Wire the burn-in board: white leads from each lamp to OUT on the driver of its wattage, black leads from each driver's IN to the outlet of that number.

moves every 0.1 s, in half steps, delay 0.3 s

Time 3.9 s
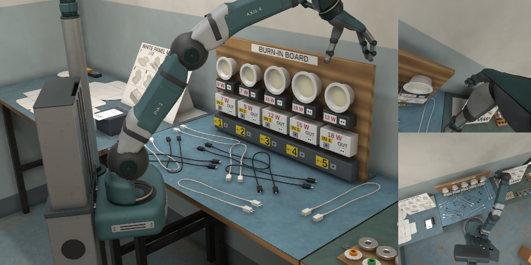C522 R599597603500600501599500513096t515488623i521606624m504606625e491582584

hold
B499500497
B498500490
B495500479
R501500498 B493500468
R499500497 B490500457
R499498497 B488501448
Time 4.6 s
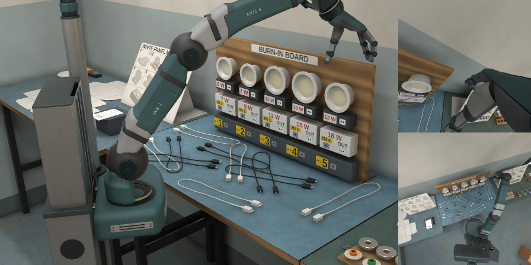C522 R599597601500600501599500512096t515488623i521606624m504606625e491582583

B486501439
R499498497 B484501433
B483501427
B482501422
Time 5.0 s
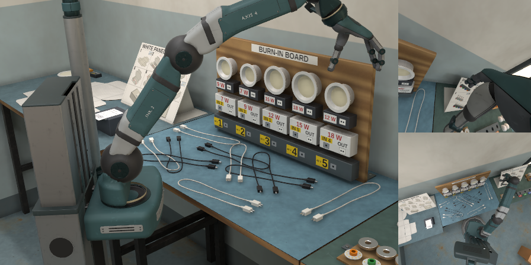C522 R596596578500600501600500498096t515488623i521606624m504606625e487582576

R501500498 B481501418
B480502416
R498500499 B480502415
B481502417
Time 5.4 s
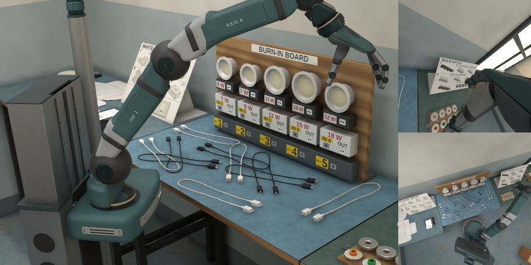C522 R586596542500600501597500477096t515488623i521606624m504606625e480582564

B482502420
B482502423
B483501428
B485501435
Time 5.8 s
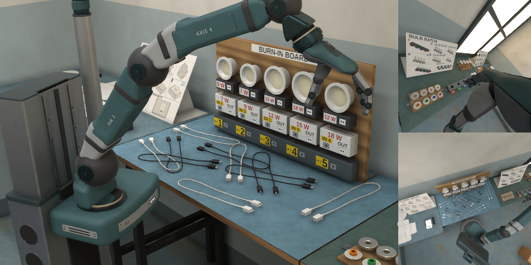C522 R565597506500600501589500455096t515488623i521606624m504606625e467582552

B487501442
B488501450
R500500500 B490501459
R501498503 B493501469
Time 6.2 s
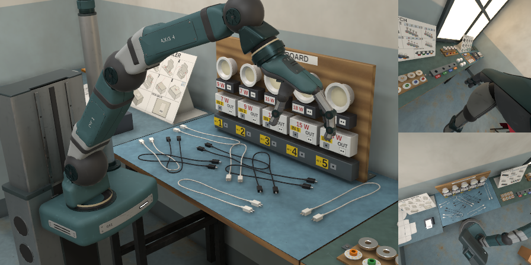C522 R542597480500600501578500438096t515488623i521606624m504606625e455582545

B496501480
hold
R502500501
hold
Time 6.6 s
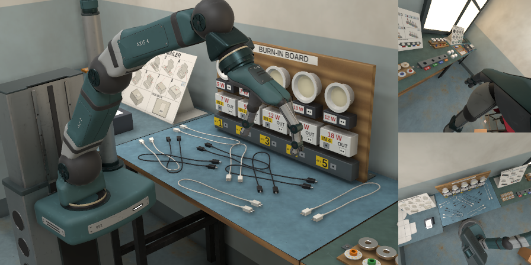C522 R528596469501600501571500430096t515488623i521606624m504606625e447582542

hold
hold
R500500500 B500500500
R500508500e500508500
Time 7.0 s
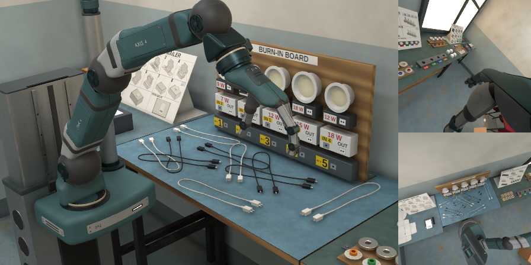C522 R527596467501600501570500429096t515488623i521606624m504606625e446582541

R500522500e500522500
R500530500e500532500
R500524500e500528500
hold
hold
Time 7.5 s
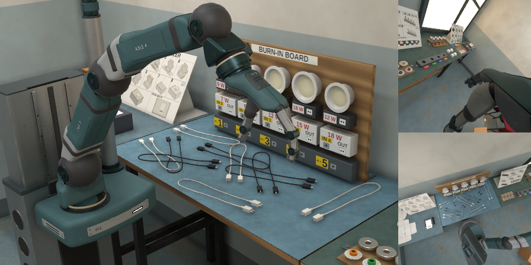C522 R527599467501600501570500429096t515488623i521606624m504606625e446584541

R500500500
hold
hold
hold
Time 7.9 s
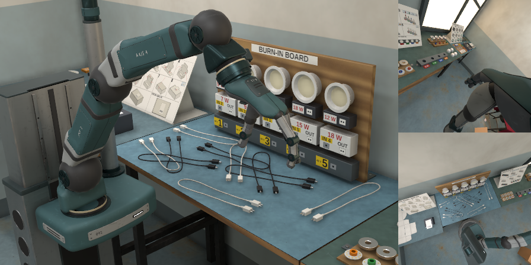C522 R527602467501600501570500429096t515488623i521606624m504606625e446588541

Ri499500500m500490500
Ri497500500m500466493
Ri495500500m501445471
Ri495500500m502451457
Rm502473462
hold
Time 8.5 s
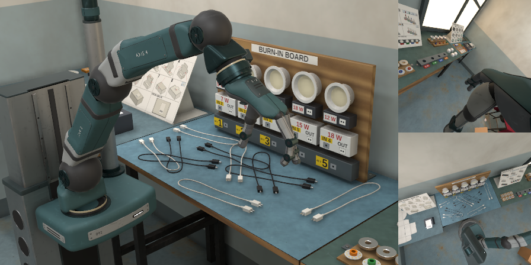C522 R527602467501600501570500429091t515488623i519606624m504582622e446588541

Rm500497492
Rm500500495
Rm500501496
R505502504500498500500t500504501i500492501m500501497
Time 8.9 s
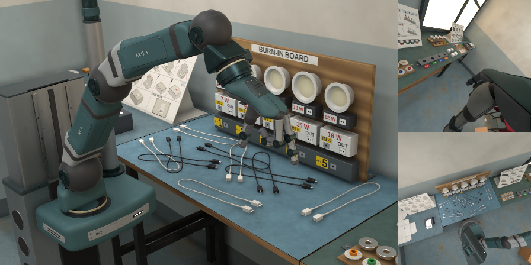C522 R527602467501600501570500429071t515488623i515605624m506543579e446588541

R541512534495488496500t500512502i500483502
R583522569488476491500t500512501i500484501
R607528597485470490500t500513500i500487500
R609532604485468488500t500510500i500488500
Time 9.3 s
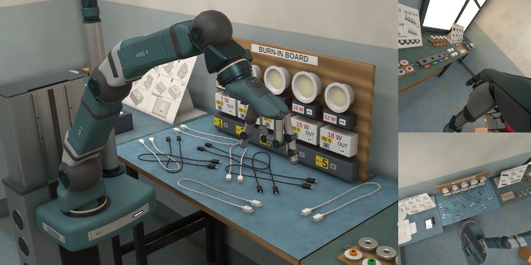C522 R528602468501600500571500430067t515490624i515600625m506544574e446588541

R604534611486468486500t500511500i500488500
R599532620486468486500t500512500i500488500
R589530629488468485500t500510500i500488500
R580530634488470485500t500510500i500495500
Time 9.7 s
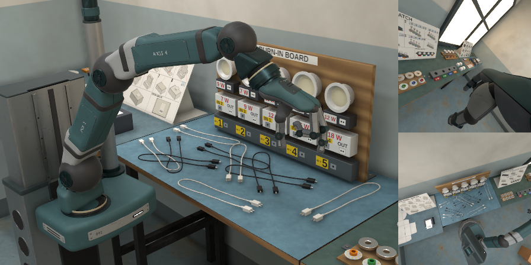C522 R546607484507599492583490444044t515504624i515584625m506544574e447585550

R570532639488470485500t500509500i500495500
R562532643489470483500t500502500i500499500
R552532647489470483500t500506499i501488498m500500499
R540530651491470484500t500503500i500499500m500500501
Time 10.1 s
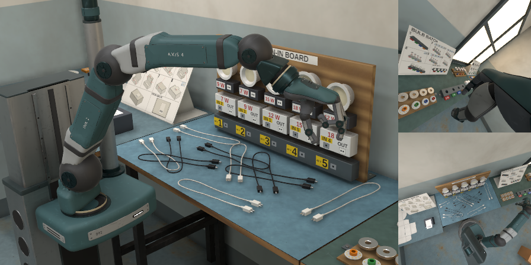C522 R564613508519597486591477465025t515517625i515570626m506544574e446582558

R530530654491470484500t501509498i501492498m500500499
R521530655492470482500t501520495i502485495m500500497
R510530657492470482500t499501500i499503500m500500501
R499530658494470483500i498509502m500500502
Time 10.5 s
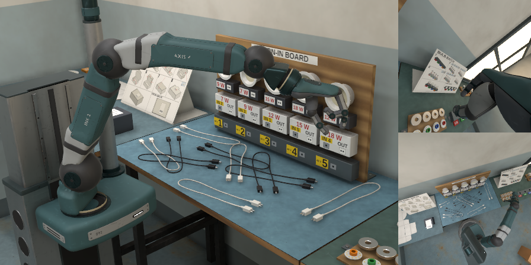C522 R575620540534593484593464490015t515524624i516564625m506544574e444580566

R487528657494470483500i498512503m500500502
R477528654494470481500t500496501
R465528653496470482500
R455528650498470482500
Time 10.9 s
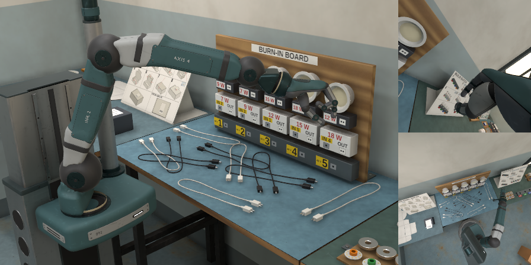C522 R577626571548587488587453511010t515529624i515565625m506544574e440578572

R445526648498470482500
R435524642497470480500
R423524638499470480500
R415524631501470481500
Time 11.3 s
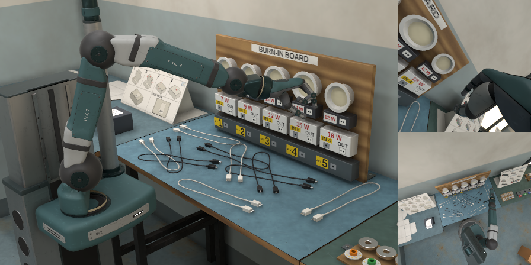C522 R570632600561579496576443530014t515526624i515567625m506544574e435577577

R405524625501470481500
R396522619501470481500
R385520609503470480500
R380518600503470480500
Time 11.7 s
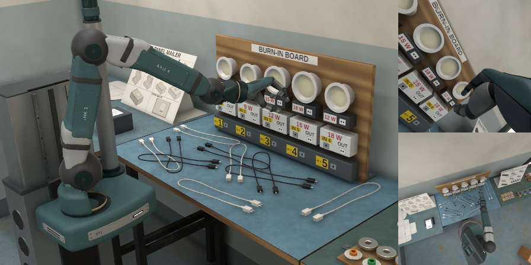C522 R554636627571570509560433545014t515526624i515567625m506544574e429575579

R372518591503470480500
R375516584504470482500
R413512557504480489500
R460506528502490494500
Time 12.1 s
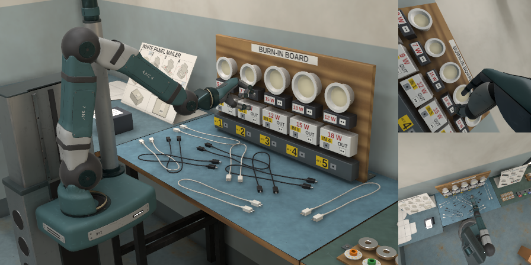C522 R532639648577559524539426554014t515526624i515567625m506544574e423575580

hold
hold
hold
hold
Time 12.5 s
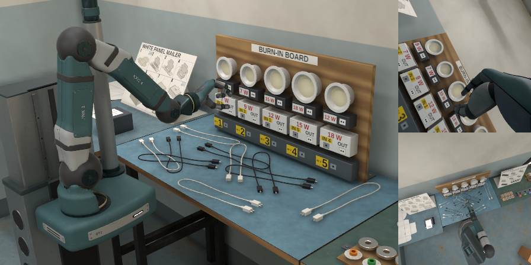C522 R517641657578552534527422556014t515526624i515567625m506544574e420574580

hold
R498510516496498539500
R496522533489500577500
R492528538484506596500
R492530540481512597500
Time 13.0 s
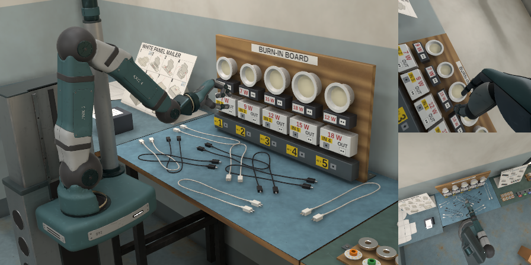C522 R517641657578552535527422556014t515526624i515567625m506544574e420574580

R493532542478520594500
R494534540474522586500
R493524525482516555500
R495510509492508523500
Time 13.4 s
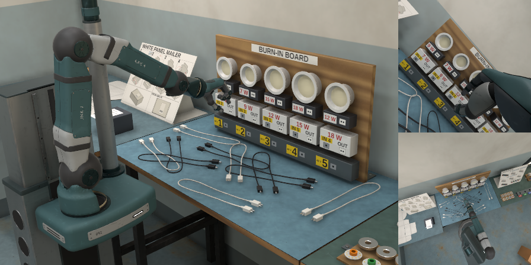C522 R515648664535590526567457561014t515526624i515567625m506544574e419574579

hold
hold
hold
hold
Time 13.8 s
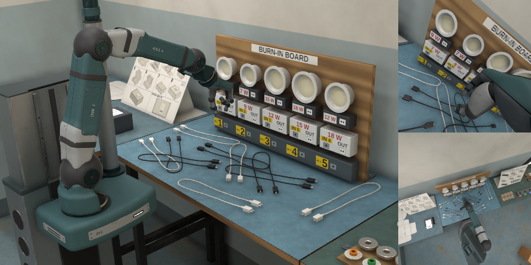C522 R512653669497599512583496555014t515526624i515567625m506544574e428576588

hold
R493512506521522506500
R485526512545544512500
R480532514558552515500
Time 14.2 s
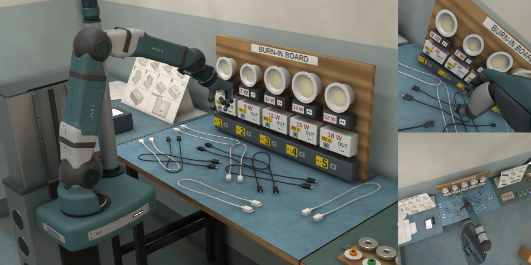C522 R512653669497599512583496555014t515526624i515567625m506544574e428576588

R480534514561550518500
R479536516564548522500
R479538516566544522500
R479538516568540525500
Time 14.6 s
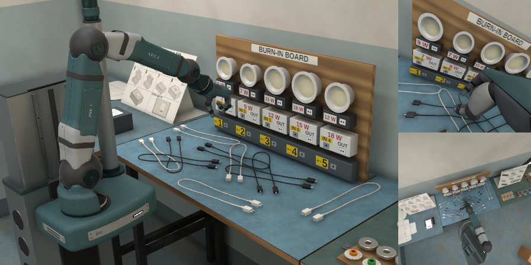C522 R510657672496593537594491532014t515526624i515567625m506544574e426576586

R481536516563534526500
R488522510542520518500
hold
hold
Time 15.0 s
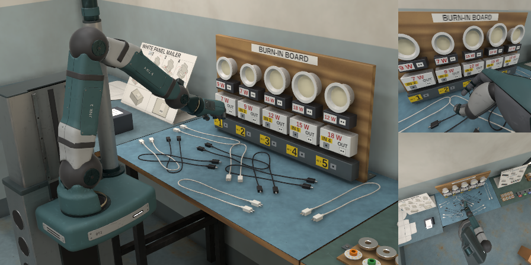C522 R506664676501566575600501498014t515526624i515567625m506544574e427576588

R500500500500500500500
hold
hold
hold
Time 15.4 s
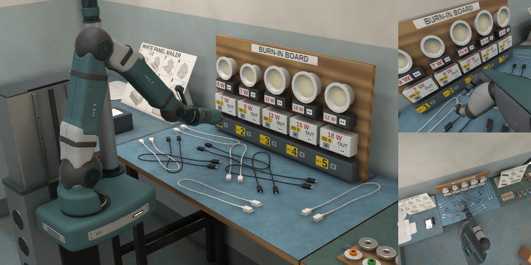C522 R504666678504551586599510490014t515526624i515567625m506544574e429577590

R514512452490516528500
R528524402479534556500
R531526375476546570500
R533526376474550571500
R536528375474554571500
